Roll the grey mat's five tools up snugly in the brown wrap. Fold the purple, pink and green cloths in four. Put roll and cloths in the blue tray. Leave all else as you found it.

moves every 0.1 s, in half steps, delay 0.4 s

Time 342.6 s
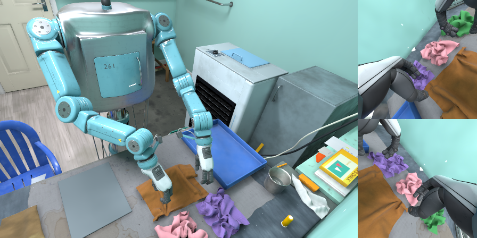C540 R497669351497600503569505428028t515525624i521568626m504568625e415620396 L536671374498600504464495593053t515487624i521419626m504419626e517625466

R457502524498502499500 L462510531498496499500
R477500512 L480506516498498499500
R493500505
hold
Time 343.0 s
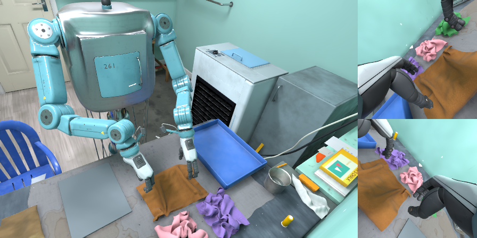C540 R481670360500600500567501426028t515525624i521568626m504568625e396631399 L522675386500600501456499590089t515506624i521401626m504402626e517634480

L500500500
R499500497 Lt500498500i500501500m500502500
R484500488500506500500 L488502498500496500500t500495500i500504500m500504500
R467500477500512500500 L473506494498492499500e490500494
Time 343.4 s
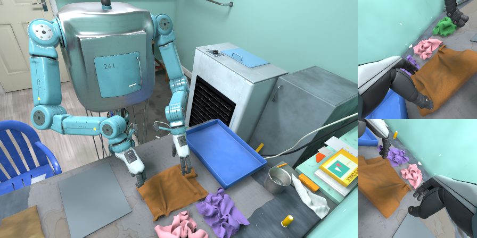C540 R475670364500600500567499426028t515525624i521568626m504568625e389633401 L517677390500600499454501589090t515506624i521401626m504401626e514637484

R454502467500514500500 L461512492498492499500i500501500m500501500e492500491
R448504462500516500500 L460516494497490498500t500490501i500506501m500504500e484502491
R446508461500516500500 L461528492497490498500t500498500i500501500m500501500
R449508460500514500500 L461536492498492499500t501492501i500505500m500503500
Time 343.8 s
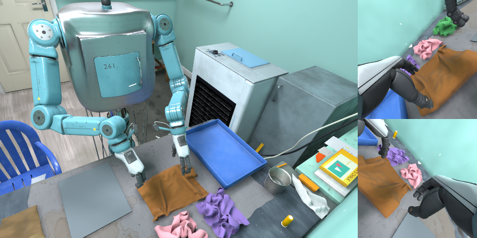C540 R475670364500600500567500425028t515525624i521568626m504568625e388633401 L517677390500600499454501589088t515505624i521402626m504402626e513637484

R458510465500510500500 L467538493498496499500t500504499i500498499m500499500
R467512472 L476536493
R480516479 L485530494
R486518485 L493526496500498500500
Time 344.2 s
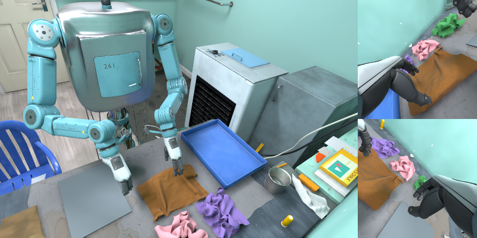C540 R464671356500600500557500418028t515525624i521568626m504568625e382633401 L508680388502600497447503585074t515497625i521408626m504407626e510638482

R491520488 L495524497
R494518490 L495524497500500500500
R497514494 L497524498
L500522500
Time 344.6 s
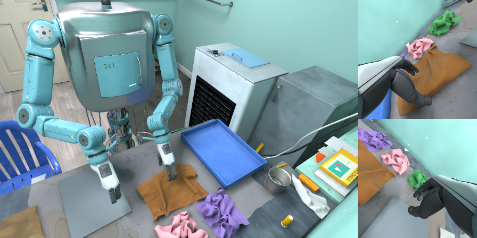C540 R457674349500600500553500415028t515525624i521568626m504568625e377632400 L503688386502600497446504584079t515500624i521406625m504406626e504639481

R498502499 L499516502
L499514502
R500500500 L500514500
L500514500
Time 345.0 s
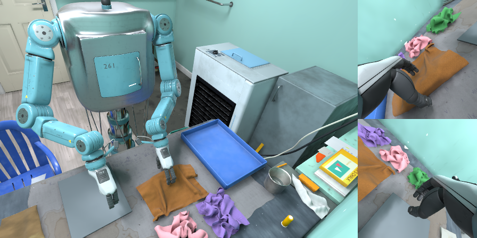C540 R455677347500600500553500415028t515525624i521568626m504568625e376633400 L502693386502600497445504584079t515500624i521406625m504406626e502639480

L500512500
L499512502
L499508502
L500504500
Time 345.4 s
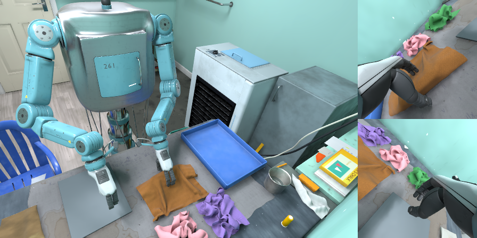C540 R455678347500600500553500415028t515525624i521568626m504568625e376633400 L502697386502600497445504584079t515500624i521406625m504406626e502639480

hold
hold
L501500498t500496500i500503500m500502500
L502502497i500502501m500501500
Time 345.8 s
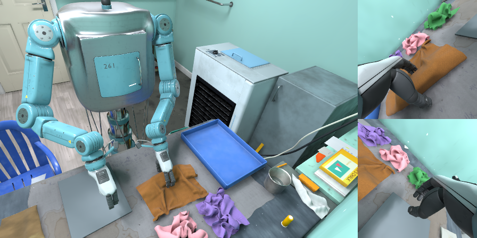C540 R455678347500600500553500415028t515525624i521568626m504568625e376633400 L501699386502600497445504584079t515500624i521406625m504406625e501639480

L502502497t501491501i500505501m500503500
L502502497t500495500i500505500m500504500
L502500497t500495500i500509499m500509500
L502500497t500496500i500509500m500512500
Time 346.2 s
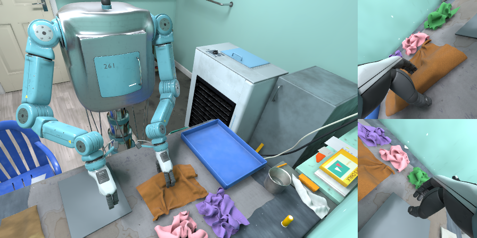C540 R455678347500600500553500415028t515525624i521568626m504568625e376633400 L502699386502600497445504584077t515499624i521407625m504407625e501639480

Lt500496500i500504500m500505500
Lt500496500i500505500m500505500
Lt500496500i500504500m500506500
Lt500496500i500505500m500505500
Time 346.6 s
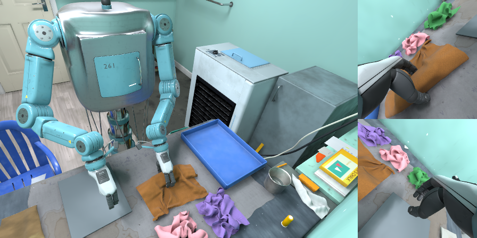C540 R455678347500600500553500415028t515525624i521568626m504568625e376633400 L502699385502600497445504584063t515492624i521414625m504414626e501639479

Lt500495500i500505500m500506500
Li500505500m500506499
Lt500499500m500503499
Li500505500m500501499
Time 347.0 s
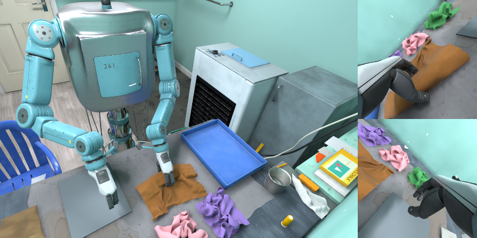C540 R455678347500600500553500415028t515525624i521568626m504568625e376633400 L502699385502600497445504584056t515490624i521418626m504419626e501639478

Lt500494500i500504499m500503499
Lt501487499i500507499m500505499
Lt501482498i500511498m500507498
Lm500507499
Lt501483498i500511499m500507499
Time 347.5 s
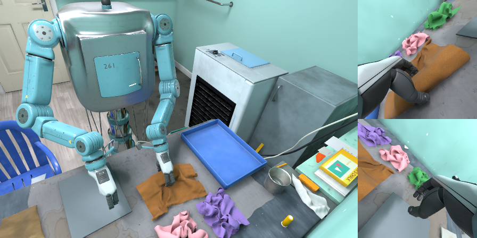C540 R455678347500600500553500415028t515525624i521568626m504568625e376633400 L502699385502600497445504584055t515491624i521420626m504420626e501639478

Lt501484498i500510499m501507499
hold
Li499511499
hold
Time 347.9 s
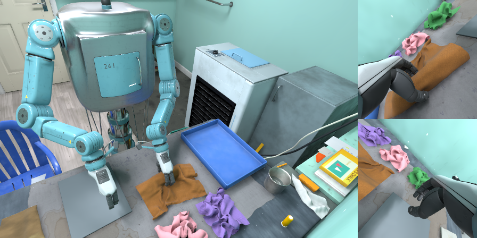C540 R455678347500600500553500415028t515525624i521568626m504568625e376633400 L502699385502600497445504584048t516486624i521423625m504423625e501639478

Lt501483498
L500498500i500511498
L500492500m500508499
L500486500
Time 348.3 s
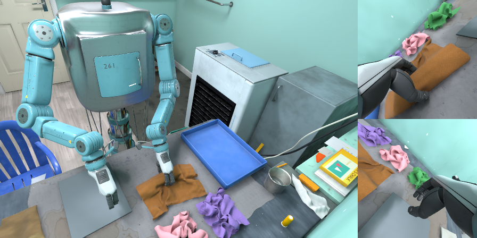C540 R455678347500600500553500415028t515525624i521568626m504568625e376633400 L502699385502600496445504584049t516487624i521423625m505423625e501639478

L501482498
L501482498
L501482498
L501476498
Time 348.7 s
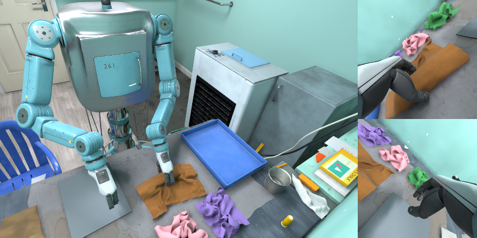C540 R455678347500600500553500415028t515525624i521568626m504568625e376633400 L502699385502600497445504584049t516487624i521423625m505423625e501639479

L502468497
L502462497500498500500
L503458499500496500500e511496497
L503454499500494500500e512496495
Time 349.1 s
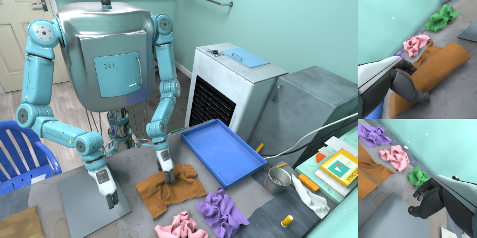C540 R455678347500600500553500415028t515525624i521568626m504568625e376633400 L502696385502600497445504584049t516488625i521424625m505423626e502639479

L504454500500492500500
L504454500500490500500
L504452500500488500500
L503454502500488500500
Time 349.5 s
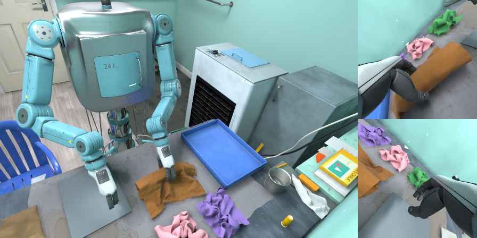C540 R455678347500600500553500415028t515525624i521568626m504568625e376633400 L503688384502600497444504583049t516488625i521424625m505423626e503638479

L503456502500488500500
L503466502500490500500
L502482501500494500500
hold
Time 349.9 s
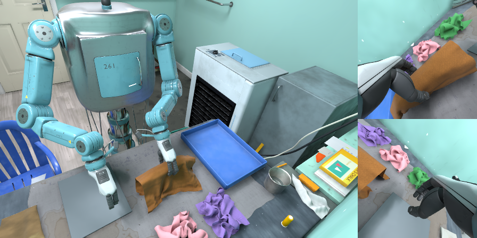C540 R455678347500600500553500415028t515525624i521568626m504568625e376633400 L504678385502600497439504579049t516488625i521424625m505423626e504638477

hold
hold
hold
hold
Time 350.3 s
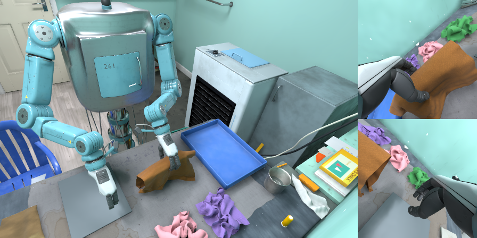C540 R455678347500600500553500415028t515525624i521568626m504568625e376633400 L504671385502600497433504574049t516488625i521424625m505423626e503637476

hold
hold
hold
hold
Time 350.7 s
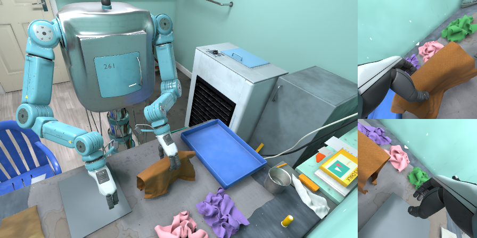C540 R455678347500600500553500415028t515525624i521568626m504568625e376633400 L504671385502600497433504574049t516488625i521424625m505423626e503637476

hold
hold
hold
hold
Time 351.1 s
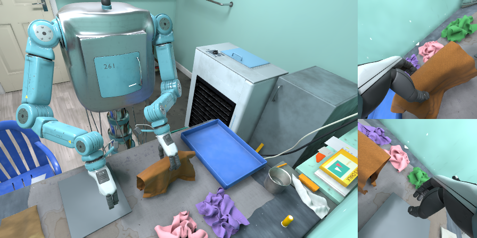C540 R455678347500600500553500415028t515525624i521568626m504568625e376633400 L504672385502600497433504574049t516488625i521424625m505423626e503637476

hold
hold
hold
hold
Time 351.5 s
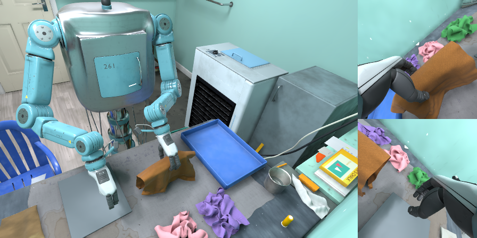C540 R455678347500600500553500415028t515525624i521568626m504568625e376633400 L504672385502600497433504574049t516488625i521424625m505423626e503637476

hold
hold
hold
hold
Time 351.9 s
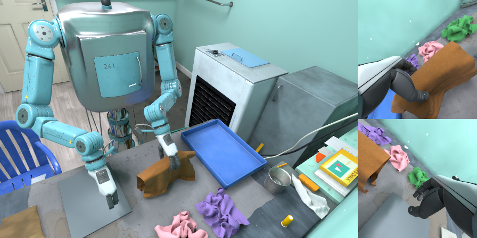C540 R455678347500600500553500415028t515525624i521568626m504568625e376633400 L504672385502600497433504574049t516488625i521424625m505423626e503637476

hold
hold
hold
hold
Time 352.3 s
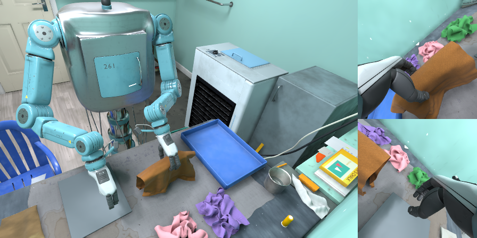C540 R455678347500600500553500415028t515525624i521568626m504568625e376633400 L504672385502600497433504574049t516488625i521424625m505423626e503637476

hold
hold
hold
hold
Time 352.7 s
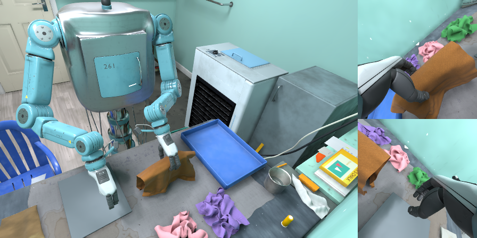C540 R455678347500600500553500415028t515525624i521568626m504568625e376633400 L504672385502600497433504574049t516488625i521424625m505423626e503637476

hold
L507486488500504500500
L512474475500508500500
L517468466500510500500
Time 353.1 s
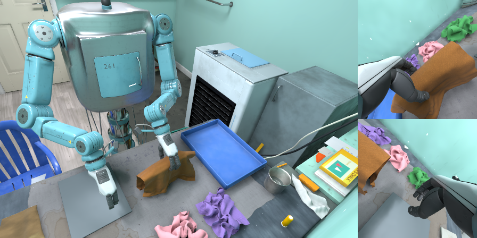C540 R455678347500600500553500415028t515525624i521568626m504568625e376633400 L504672385502600497433504574049t516488625i521424625m505423626e503637476

L518470464500510500500
L520476461500510500500
L523482460500510500500
L522490462500508500500
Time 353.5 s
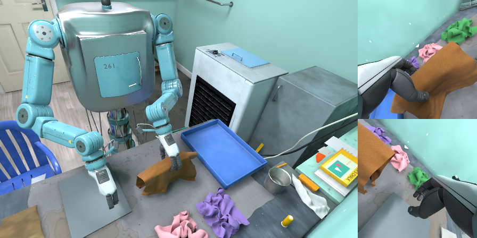C540 R455678347500600500553500415028t515525624i521568626m504568625e376633400 L506668382502600497436504577049t516488625i521424625m505423626e504636473

L521494463500506500500
L520496465500506500500
L521496463498506499500
L521498463498504499500
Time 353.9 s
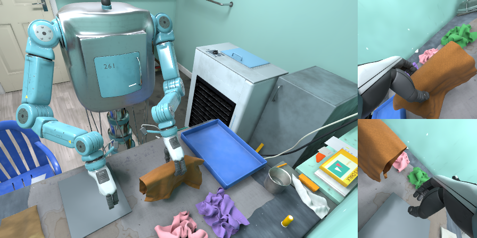C540 R455678347500600500553500415028t515525624i521568626m504568625e376633400 L510664373502600497442504581049t516488625i521424625m505423626e506631467

L520498465498504499500e514466471
L519498467e520460472
L521498471500502500500e517462473
L513498482e510478483
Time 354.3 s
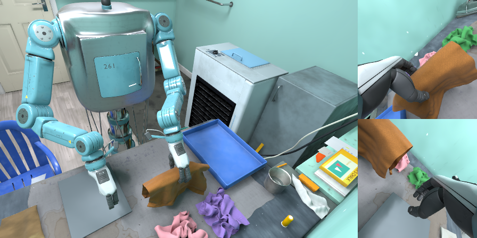C540 R455678347500600500553500415028t515525624i521568626m504568625e376633400 L515664366502600497445504583049t516488625i521424625m505423626e507626461

Lt501482497i500511498e503492495
L500500500t500490498i500507499m500506499
Li500506500m500506500
Lt499507502i500496502m499500501
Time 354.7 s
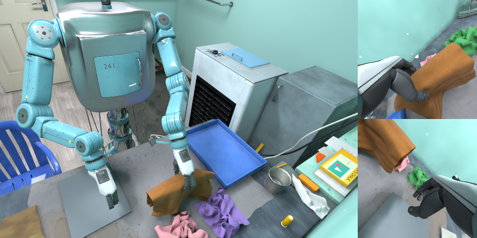C540 R455678347500600500553500415028t515525624i521568626m504568625e376633400 L519663359502600497447504584036t516479624i521429624m505427625e510618455

Lt499505503i500499502m499502501
Lt499502502i500501501m500503501
hold
Lt500495500i500505500m500505500
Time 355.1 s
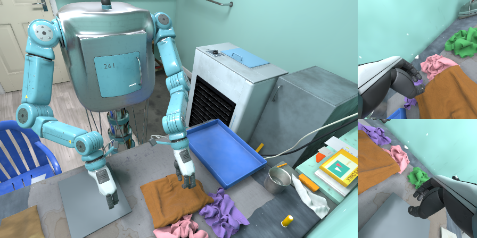C540 R455678347500600500553500415028t515525624i521568626m504568625e376633400 L519663359502600497447504585015t516466622i521438624m505435624e510617454

Lt500496500i500504500m500505500
Lt500496500i500504500m500505500
Lt500496500i500505500m500505500
Lm500505500
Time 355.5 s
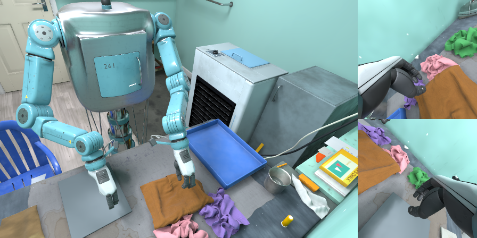C540 R455678347500600500553500415028t515525624i521568626m504568625e376633400 L519663359502600497447504585017t515470624i521438625m504437625e510617454

Lt500496500i500505500m500505500
Lt499496500i500505500m500505500
Rt500498500i500502500m500503500 Lt499501500i500501500m500497500
R512500511500498500500t500493500i500508500m500508500 L505502512500506500500t500508500i500490500m500489500
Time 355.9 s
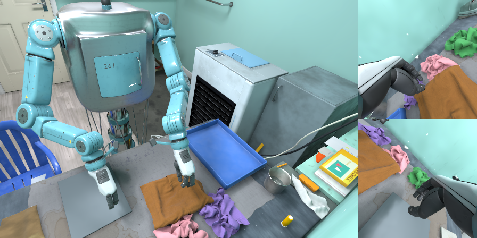C540 R455678347500600500553500415028t515525624i521568626m504568625e376633400 L519663359502600497447504585006t516465624i521443625m504443625e510617454

R527502525500494500500 L510506526500512500500t500514500i500482500m500485499
R548504541498488499500 L517512547500516500500t500517500i500480500m500484500
R560506552497484498500 L519520559500520500500t500514500i500485500m500486500
R568512559497482498500e535508511 L518530565500524500500t500508500
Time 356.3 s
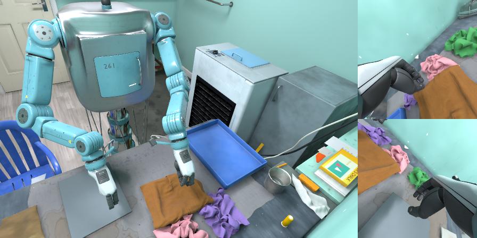C540 R455678347500600500553500415031t515524624i521569626m504570625e376633400 L519663359502600497447504585002t515463624i521447625m504446625e510617454

R570518560499484497500 L516540566500526500500i500497500
R567520556499486497500 L510548563500524500500
R564522554498486499500 L506552559502520501500
R551524547498490499500 L499550547501516503500
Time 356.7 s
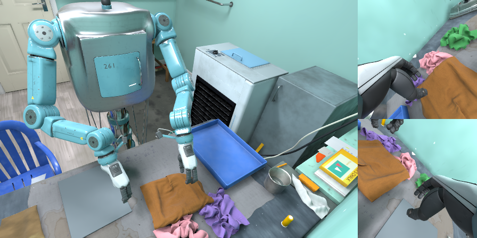C540 R464678355501600499559498420043t515518624i521576626m504576625e381634402 L522666367502600496456504590037t515479624i521427626m504428625e517623464

R539522536500492500500 L496546536499512502500
R530524528 L493546528500510500500
R527524522500496500500 L493546524500508500500
R521524519 L494544519500506500500
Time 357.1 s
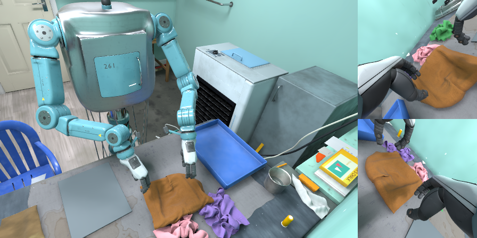C540 R480683368502600497569497428043t515518624i521576626m504576625e390636406 L524677382501600496474504596044t515483624i521424626m504424625e523629478

R516522516500498500500 L494540515500504500500
R510514510 L494528510
hold
hold
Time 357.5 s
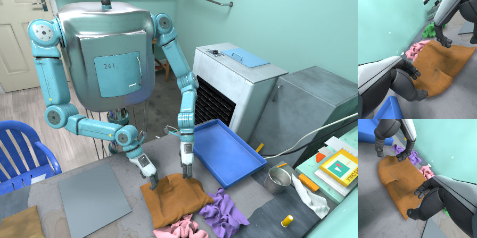C540 R486688374502600498571497430043t515518624i521576626m504576625e396637409 L523686388501600496481504598044t515483624i521424626m504424625e524632485

R500500500
hold
R500508500 L501508498502502501500
R500518500503500499500 L501518498
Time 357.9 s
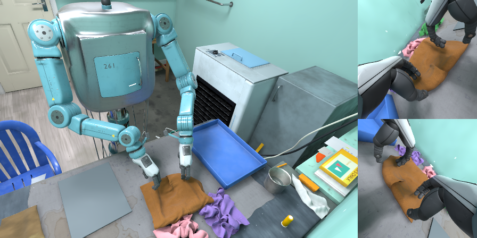C540 R488690375502600498572497430043t515518624i521576626m504576625e398637411 L522691390501600496482504598044t515483624i521424626m504424625e523633487

R500524500 L501522498
R500524500502500501500 L500524500499500502500
R500524500502500501500 L502524501501500503500
R501524498502500501500 L502524501501500503500
R501516498 L501514498
